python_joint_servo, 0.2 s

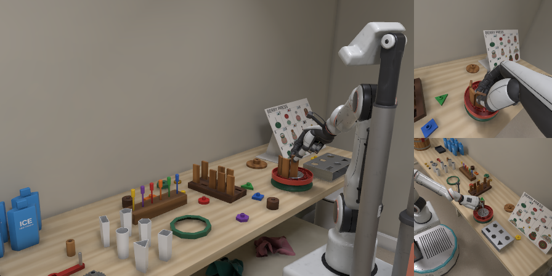R joints 48 -12 128 42 38 -41, 498 -261 151, 37 31 -88, 71 -70 6, 3, tips 22 54 177, 34 79 178, 9 78 178, -15 61 80, -31 59 72. Torso joints 320. Base. Camera -536 1112 734, 73 -62 -29, -64 -77 2
arm.servo_j([0.837, -0.211, 2.229, 0.733, 0.661, -0.719])
arm.gripper.move(0.003)
arm.move_thumb(0.022, 0.054, 0.177)
arm.move_index(0.034, 0.079, 0.178)
arm.move_middle(0.009, 0.078, 0.178)
arm.move_ring(-0.015, 0.061, 0.080)
arm.move_little(-0.031, 0.059, 0.072)
torso.move(0.320)
base.move(0.000, 0.000, 0.000)

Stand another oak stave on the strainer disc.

arm.servo_j([0.841, -0.194, 2.202, 0.682, 0.701, -0.702])
arm.gripper.move(0.000)
arm.move_thumb(0.023, 0.077, 0.169)
arm.move_index(0.031, 0.069, 0.174)
arm.move_middle(0.008, 0.066, 0.172)
arm.move_ring(-0.015, 0.061, 0.079)
